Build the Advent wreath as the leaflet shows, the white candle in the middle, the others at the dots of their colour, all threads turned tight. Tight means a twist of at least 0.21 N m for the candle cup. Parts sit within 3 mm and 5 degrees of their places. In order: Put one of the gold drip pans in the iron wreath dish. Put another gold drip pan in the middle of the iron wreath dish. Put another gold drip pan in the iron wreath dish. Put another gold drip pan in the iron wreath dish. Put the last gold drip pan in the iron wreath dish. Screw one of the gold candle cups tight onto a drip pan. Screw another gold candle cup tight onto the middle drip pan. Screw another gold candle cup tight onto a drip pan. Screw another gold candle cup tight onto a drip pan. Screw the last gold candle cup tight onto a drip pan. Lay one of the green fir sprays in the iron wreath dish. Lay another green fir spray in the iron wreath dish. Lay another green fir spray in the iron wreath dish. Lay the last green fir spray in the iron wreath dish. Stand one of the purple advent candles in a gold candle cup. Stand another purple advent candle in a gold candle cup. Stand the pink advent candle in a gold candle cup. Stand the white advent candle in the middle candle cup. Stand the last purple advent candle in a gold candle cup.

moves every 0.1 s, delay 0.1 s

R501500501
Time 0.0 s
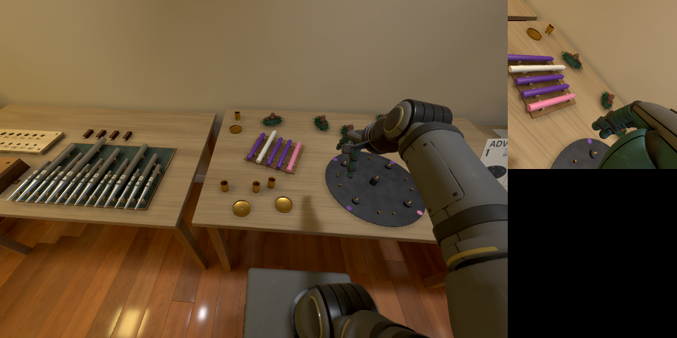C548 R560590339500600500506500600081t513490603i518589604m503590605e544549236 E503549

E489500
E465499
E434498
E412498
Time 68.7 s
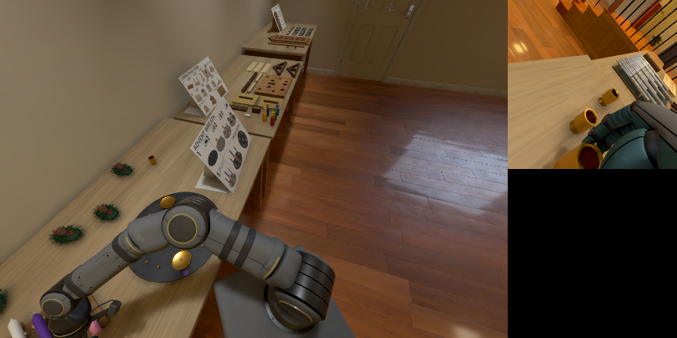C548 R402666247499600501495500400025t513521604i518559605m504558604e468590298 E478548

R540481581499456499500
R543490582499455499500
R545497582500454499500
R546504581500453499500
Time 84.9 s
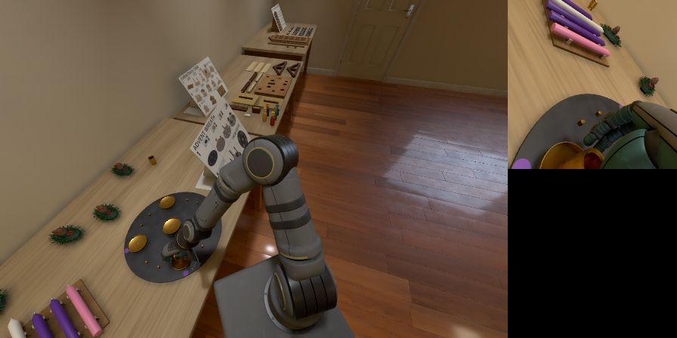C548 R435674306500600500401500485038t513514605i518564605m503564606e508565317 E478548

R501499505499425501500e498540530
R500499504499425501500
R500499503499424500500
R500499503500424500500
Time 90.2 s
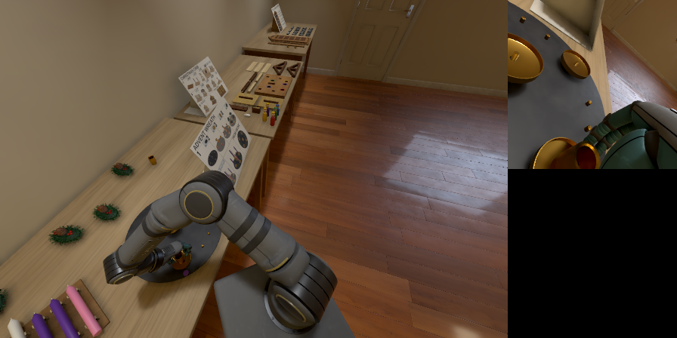C548 R435674307500600500567500574036t514515605i517563606m503562605e478578305 E478548

R501499500500426500500t499500500
R501499499500425500500
R501499500500424500500
R502499499500424500500e538474505
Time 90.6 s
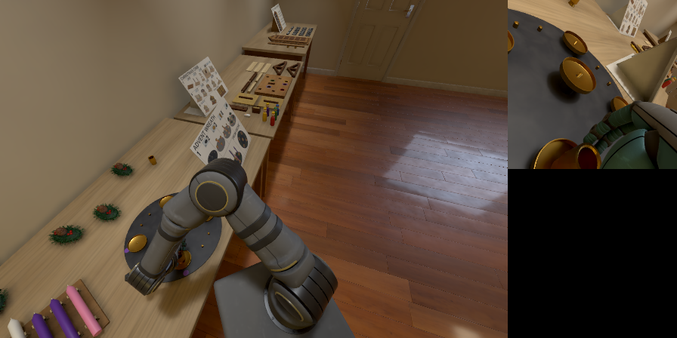C548 R435674308500600500495500600038t513514605i518564606m503565605e486568304 E478548

R502499499500424500500
R503500498500424500500
R503500499499424500500e540499528
R504501499499424499500
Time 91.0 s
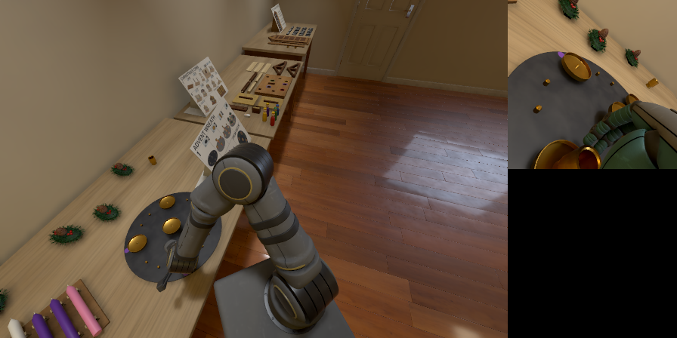C548 R434674307499600501423499564038t513514605i518564606m503565605e498561306 E478548

R503500501499424500500
R503499503500424500500
R502499505500424501500
R502499506500425501500e510545539
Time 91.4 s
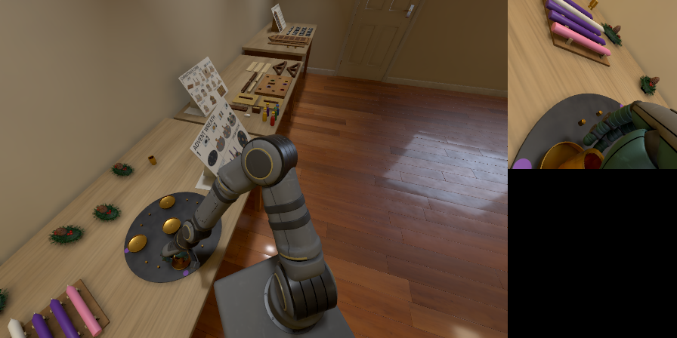C548 R435674306501600500401501485038t513514605i518564606m503565605e509566318 E478548

R501499506499425501500e494546530
R500499505499425501500e478544520
R500499503499424501500
R500499502499425500500
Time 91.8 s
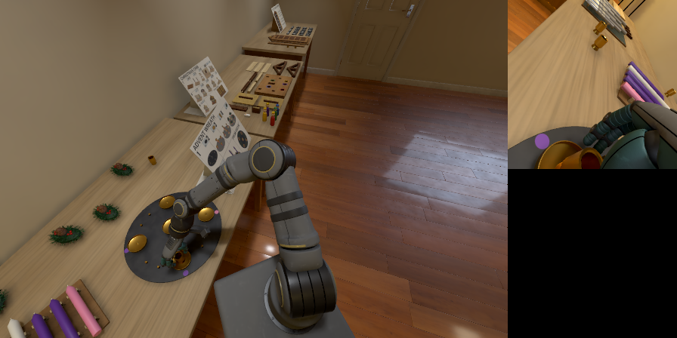C548 R436674307500600501444501417038t513514605i518564606m503565605e510579329 E478548

R500499502499425499500
R499499501500425499500
R499500501500424499500
R499500500500424500500
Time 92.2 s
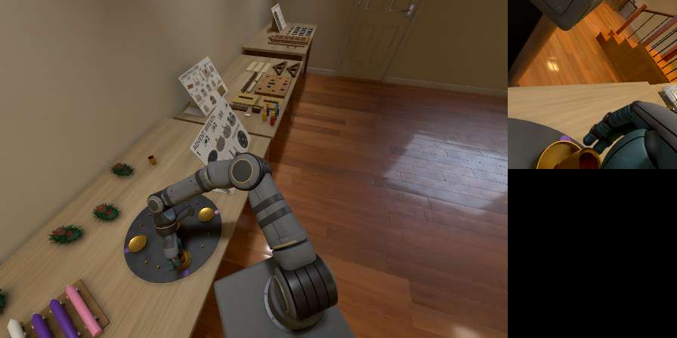C548 R436674307499600500524501403038t513514605i518564606m503565605e496590328 E478548

R499499500500428499500t500503500i500496500m500498500
R499499500500443499500t500509500i500494500m500492500
R499499500500461499500t500511500i500494500m500489500
Rt499500500i500494500m500496501
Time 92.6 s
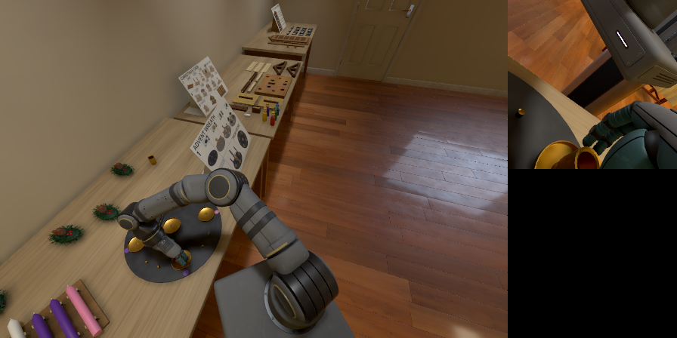C548 R436674307500600500585500448034t513516605i518561606m503563605e484594321 E478548

R500500498500491500500i500494499m500495500
R500500498t498508498m500499499
Rt500521495i499491497m500496498
Rt502525493i499489496m500496498
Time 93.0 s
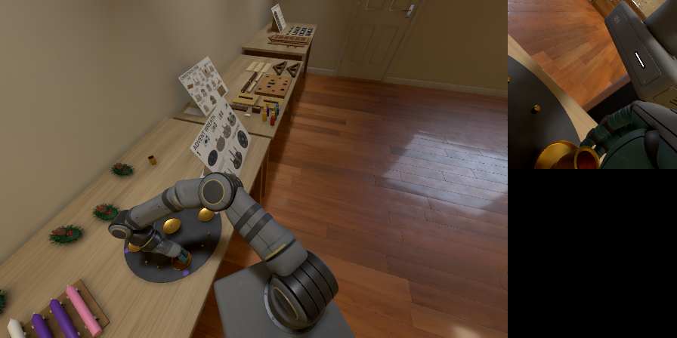C548 R436674307500600500593500465027t513516605i518556605m503555605e481594319 E478548

Rt502520495i499490497
R501499499499508500500t502523493i499487496m501495498
R501499499499521500500t502525492i499485495m501494498
R501499499500537500500t503528490i499483494m500493497
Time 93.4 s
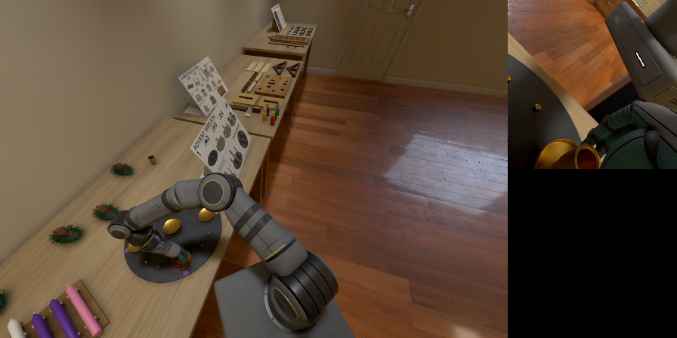C548 R436674307500600500593500464024t513519605i518556605m503555604e481595319 E478548

R501499499500552500500t503529490
R501499500500563500500i499483494
R501499500499569500500
R501499500499572500500
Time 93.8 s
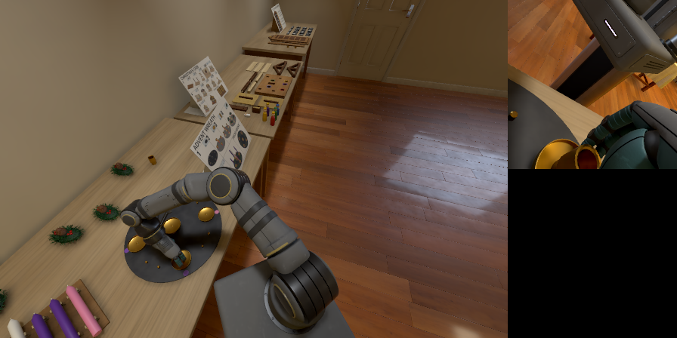C548 R436674307500600501567501426024t513519605i517556605m503555604e487594323 E478548

R501499500499572500500
R501499500499573500500
R501499500499573500500
R501499500499573500500
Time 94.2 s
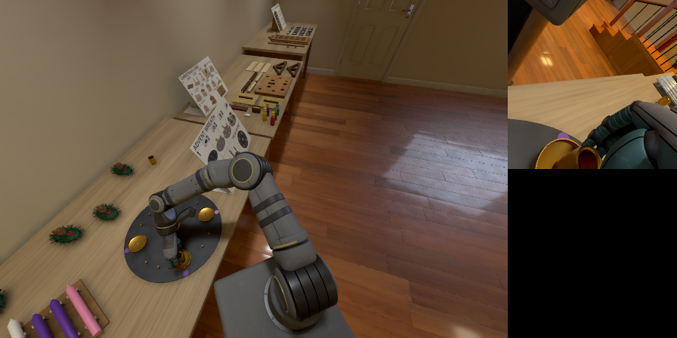C548 R435674307500600501497501400024t512519605i517556605m503555604e501587329 E478548

R501499500499572500500t506529490
R501499500499572500500
R502499500499572501500
R502499500499572501500
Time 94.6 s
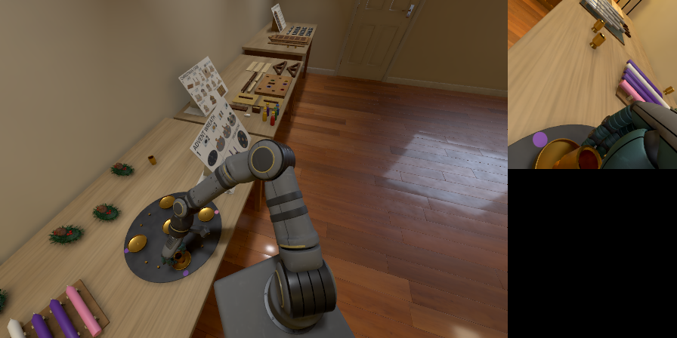C548 R435674307501600501428501431024t512519605i517556605m502555604e511576327 E478548

R503499500500572500500
R503499500500572500500
R503499501500573500500e463473450
R502499501501570501500
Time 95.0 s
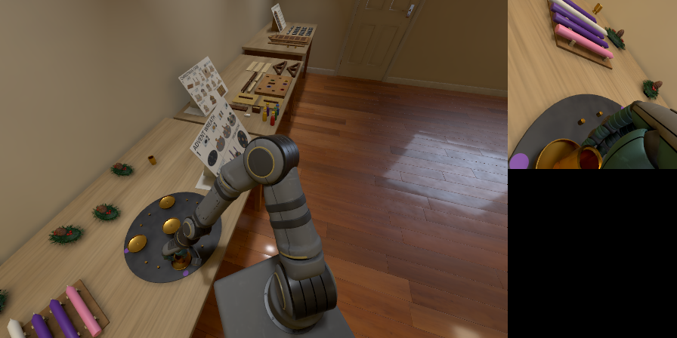C548 R435674307501600499400501500024t511520605i517557605m502556604e508564315 E478548

R503499501501564500500t508527490i500481493m501491497
R503499500501555499500
R503499500501545499500
R503499499501538499500
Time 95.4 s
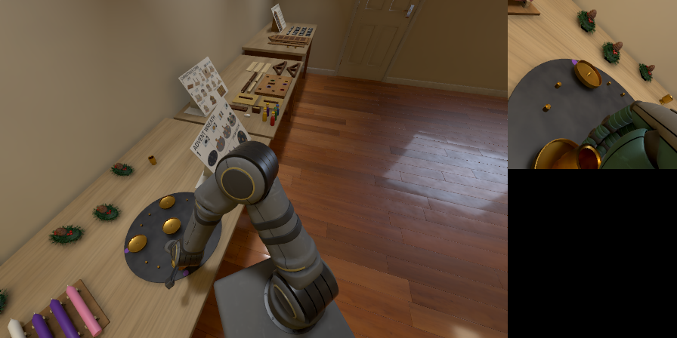C548 R435674308499600499424500565023t514521605i517557605m503556604e497560304 E478548

R503499499500535500500e484509497
R502499499500534500500
R502499499500533500500
R502499499500533500500
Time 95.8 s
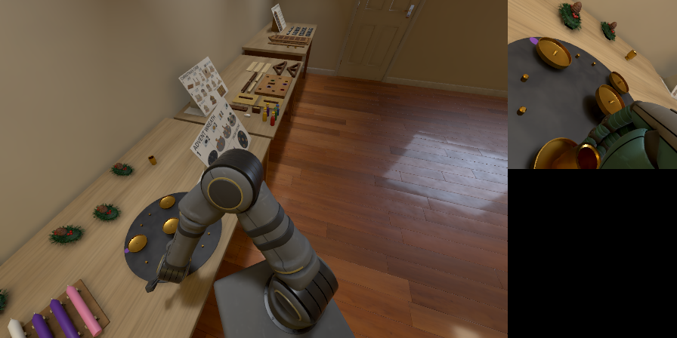C548 R435674308500600500455500589023t514521604i517558605m503556605e492562302 E478548

R502499499500533500500
R502499499500533500500
R502499499500533499500
R503499499500530499500
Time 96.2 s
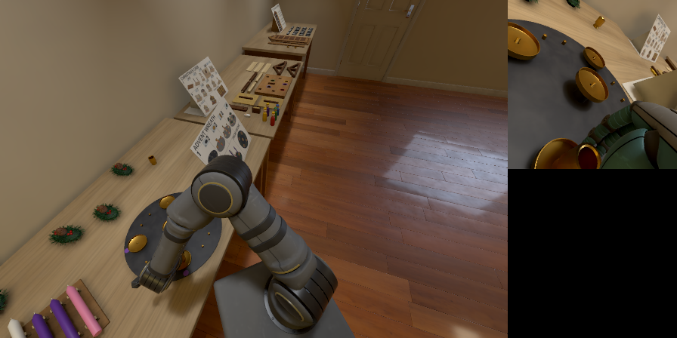C548 R435674307499600500488500599023t513521604i518558605m503557605e487566302 E478548

R503499499499524500500
R502499500499518500500
R502499500500514500500
R502499500500513500500
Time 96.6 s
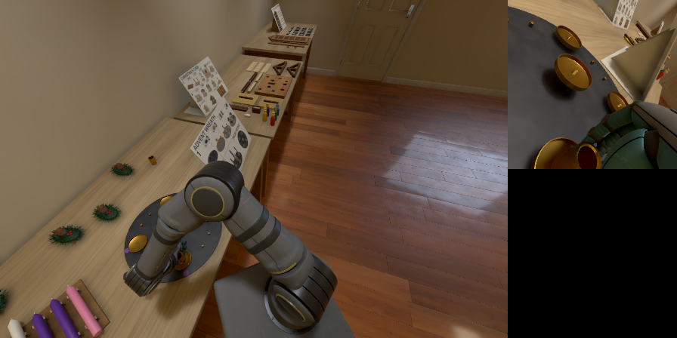C548 R435674307500600500514500599023t510522604i518558605m503556605e484569302 E478548

R502499500500512500500t510526490
R502499500500512500500
R502499500500512500500t512526491i498479493
R502499500500513500500
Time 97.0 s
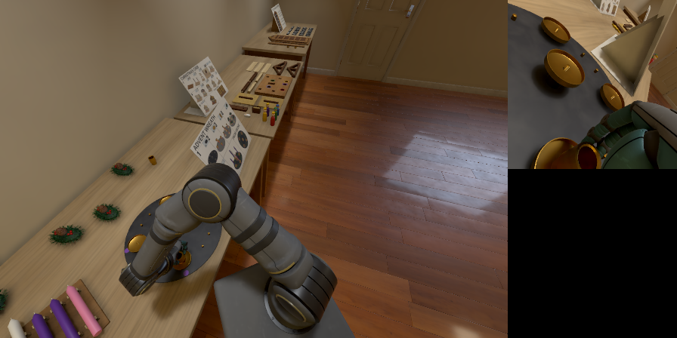C548 R435674307500600500525500597023t510522604i519558605m503556605e482571302 E478548

R503499500499513500500
R503499499499513500500t509525490i498482493
R503499499500513500500
R501499500500499500500t510524491i498483494
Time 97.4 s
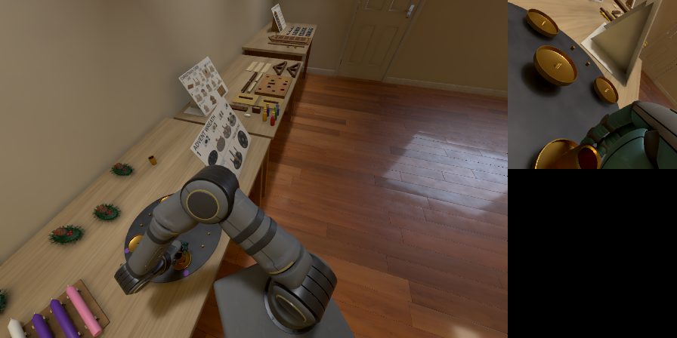C548 R435674307499600500537500593023t512521604i519557605m503556605e481572302 E478548

hold
hold
Ri498482494
hold
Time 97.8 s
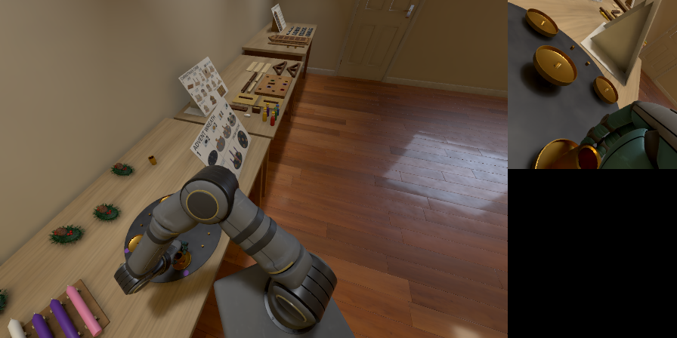C548 R435674308499600500535500594023t514521604i519557605m503556605e481572302 E478548

R501499500500501500500t506519495i498486496m501494498
R501499500500500500500t502506499i499495499m500498499
R501499500500498500500t500499500i500501500m500501500
R502499500500497500500t500499500m500501500
R502499500500497500500t500498500i500502500m500502500
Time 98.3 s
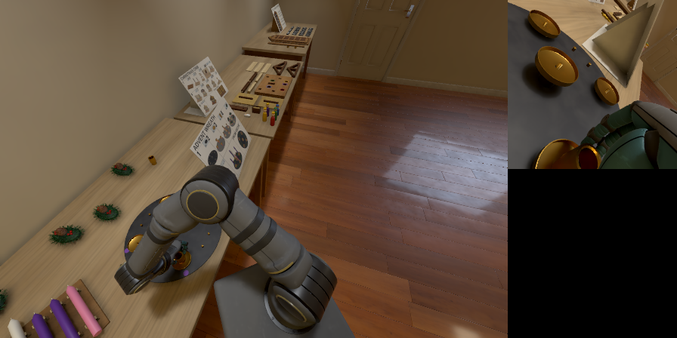C548 R435674308500600500534500594025t514520605i518558605m502557605e481572302 E478548

Rt500498500i500502500m500502500
Rt500494500i500505500m500505500
Rt499493500i499508500m500506500
Rt499495500i499506500m501505500
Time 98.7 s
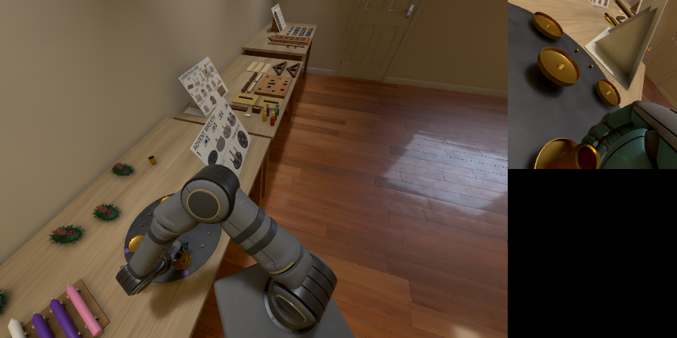C548 R435674307500600500531500595031t514518605i519562606m502560605e482572302 E478548

Ri499502500m501503500
Ri500499500
R500493501t499496500i500502500m500505500
R500481500500499500500i500503500
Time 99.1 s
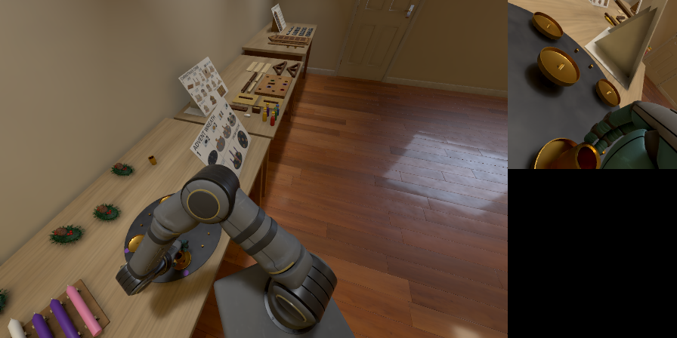C548 R435674307500600500531500595041t513513605i518566606m503565605e482571302 E478548

R492468492500497500500
R480459477500492500500
R469458459500485500500
R464464442500478500500
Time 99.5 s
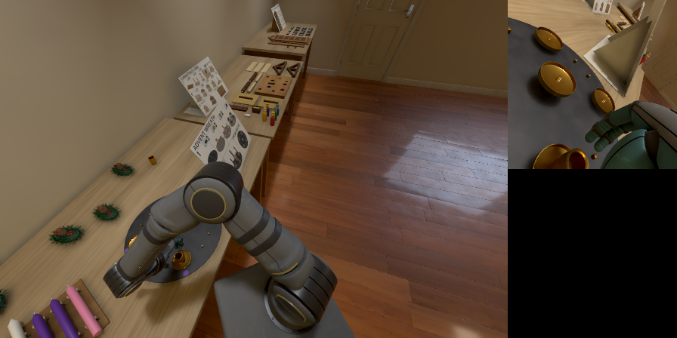C548 R431664304500600500527500596048t513509605i518569606m503570605e484568300 E478548

R466479430500471500500
R471498423500465500500
R472514426500463500500
R467524437499465500500
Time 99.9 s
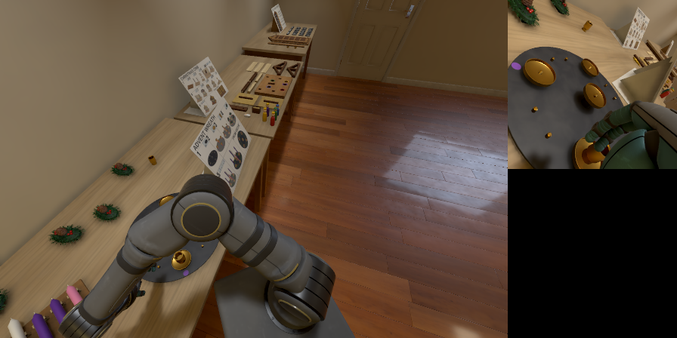C548 R421659282500600501496500600048t513509605i518569606m503570605e480567293 E478548

R464525454499472500500
R465522471499481500500
R473515485500489501500
R485509494
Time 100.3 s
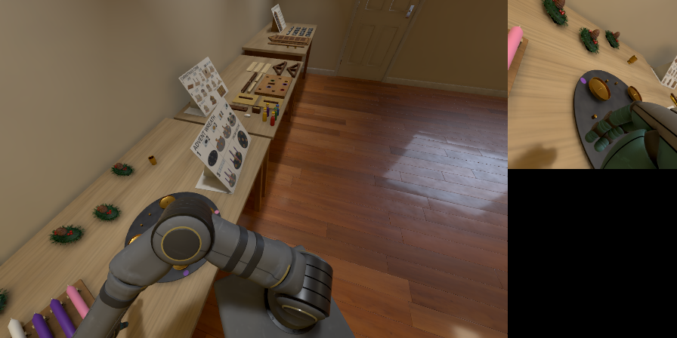C548 R410666268501600500467500594048t513509605i518569606m503570605e472575287 E478548

hold
hold
R500500501
hold
B500501501
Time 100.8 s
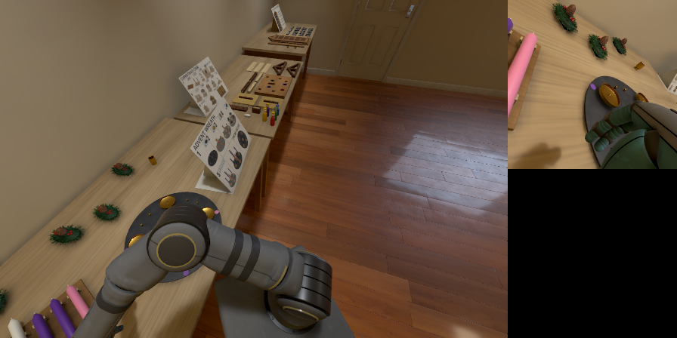C548 R407667266500600500464500593048t513509605i518569606m503570605e470578285 E478548

B499505508
B498512522
B497520538
B495528552
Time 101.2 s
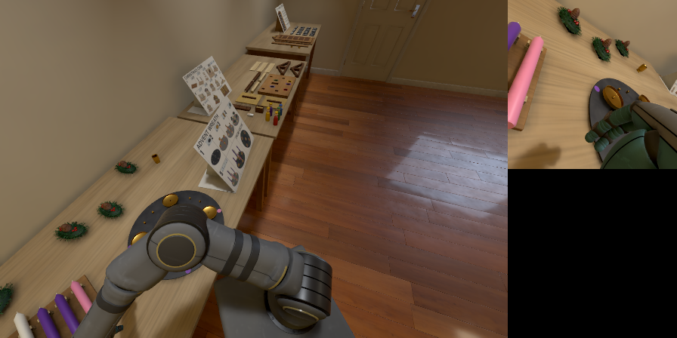C548 R407667266500600500464500593048t513509605i518569606m503570605e469578285 E478548

B494534563
B493538570
B492539573
B492538572
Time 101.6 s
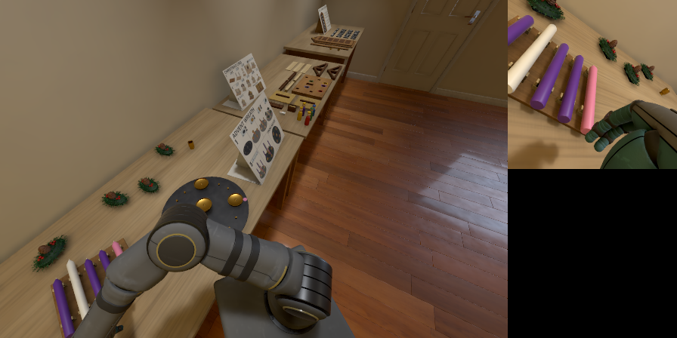C548 R407668266500600500464500593048t513509605i518569606m503570605e470578285 E478548

B493535566
B494530556
B496523543
B498515528
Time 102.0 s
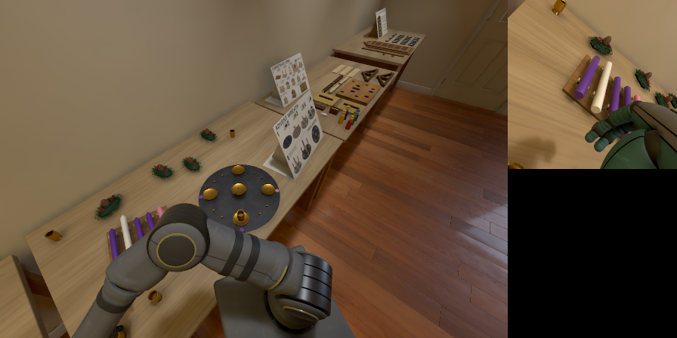C548 R407668267500600500464500593048t513509605i518569606m503570605e471578285 E478548

hold
hold
hold
hold
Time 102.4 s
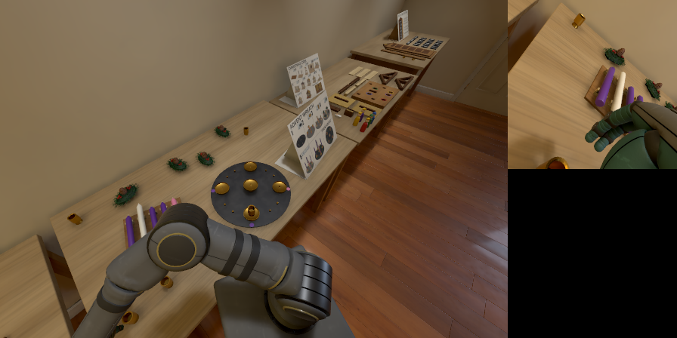C548 R407668267500600500464499593048t513509605i518569606m503570605e470578285 E478548

hold
hold
R501501501
R500509499
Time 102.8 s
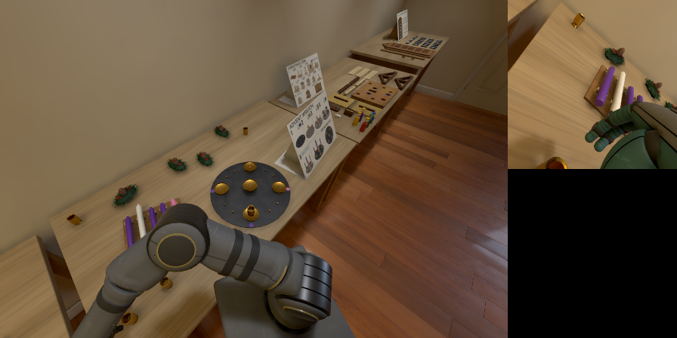C548 R407668266500600500464500593048t513509605i518569606m503570605e470578285 E478548

R499519498500499500500
R499526497
R499529498499498500500t500503500i500498500m500497500
R500528498t500509500i500492500m500492500
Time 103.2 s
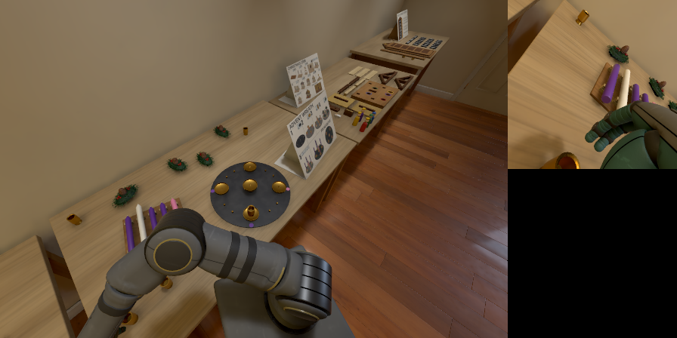C548 R407673266500600501463500593048t513509605i518569606m503570605e468581285 E478548

R501524500t500513500i500489500m500488500
R501516501t500511500i500488500m500489500
R501508501500500500500t500505499i500497499m500499500
Rt501508498i500494498m500499499
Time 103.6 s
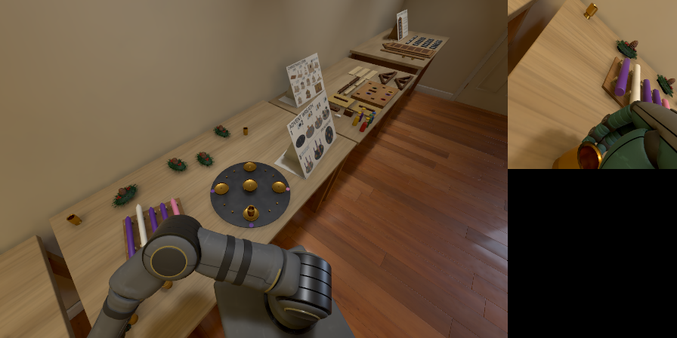C548 R406681265500600500462500593027t513520605i518559606m503558605e466586284 E478548

R501501500t501514496i500491497m500498499
hold
Rt501513497i499490498m500496499
Rt501513497i499489498m501496499
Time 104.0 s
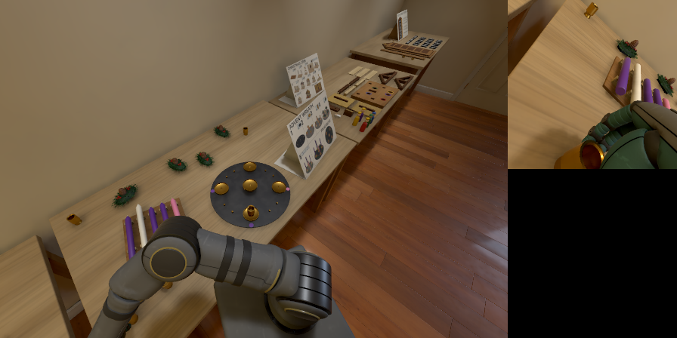C548 R406681265500600500462500593025t513522604i518559605m503559605e466586284 E478548

Rt501514497m501495499
R501494502500499500500t501515496
R502483505500498500500i499489497
R506471516500493500500
R513461535500484501500t502515496
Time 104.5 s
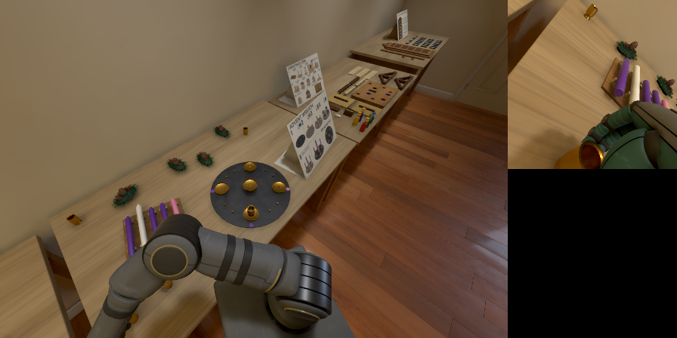C548 R407679266500600500461500592024t512522604i518559605m504558605e466585284 E478548

R522460554500476500500
R529463568500471500500
R535469575500468500500
R539475578500468500500
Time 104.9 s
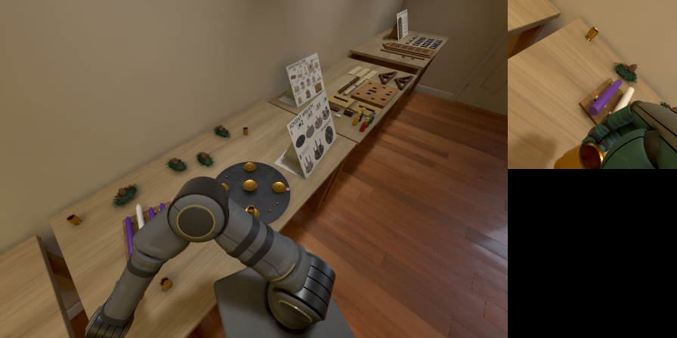C548 R413667282499600500440500580024t513521604i518559605m504558605e478570294 E478548

R542480579500467499500
R543484578500467499500
R545487578500467499500
R547490578500468500500
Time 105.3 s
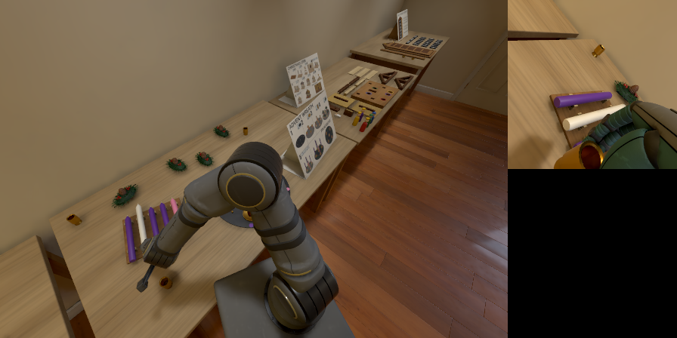C548 R425660306499600500415500553024t513521604i518559605m504558605e500556300 E478548

R549492577500468500500
R550495577500468500500e536504524
R552497576500468499500e528509526
R553499575500467500500e522515529
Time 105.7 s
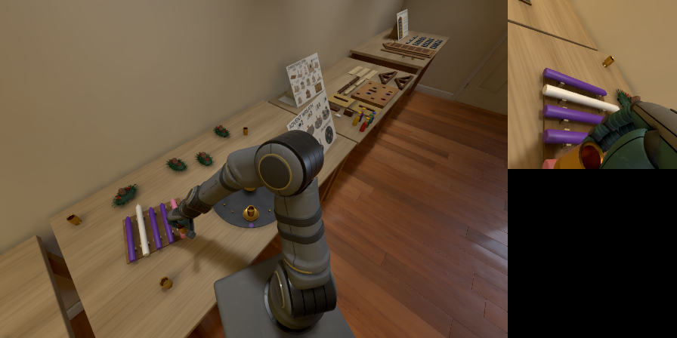C548 R439658331500600500402499520024t513521604i518559605m504558605e514554304 E478548

R555500573500467500500e519520533
R558502572499467500500
R560504570499467499500
R562506568500467499500
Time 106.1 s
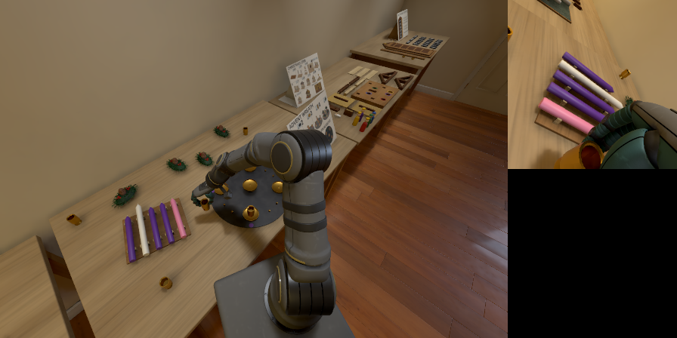C548 R456658354499600500401499484024t513521604i518559605m504558605e521560314 E478548

R564508565500467499500
R566510562500466500500
R567511556500467500500
R565513548500469500500
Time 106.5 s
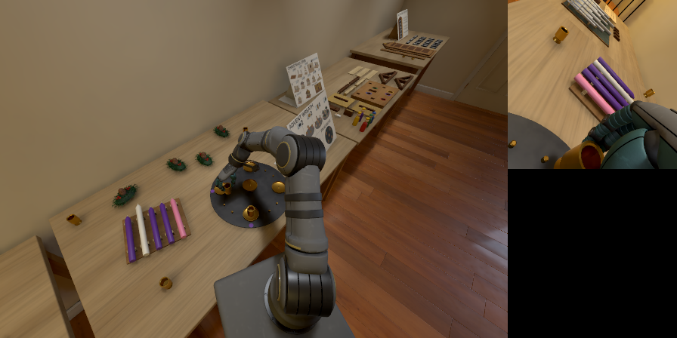C548 R476660374499600500414499449024t513521604i518559605m504558605e525573327 E478548

R557513537500473499500
R545512526500479499500
R530509515500486499500
R516505507
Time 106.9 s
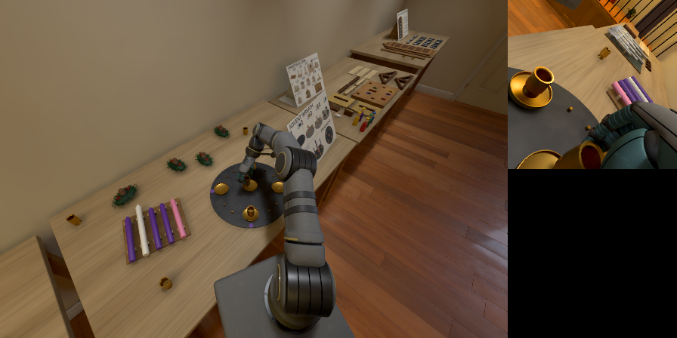C548 R494665386500600500432500427024t513521604i518559605m504558605e527590335 E478548

R506502503
hold
hold
Rt503515496m500495498
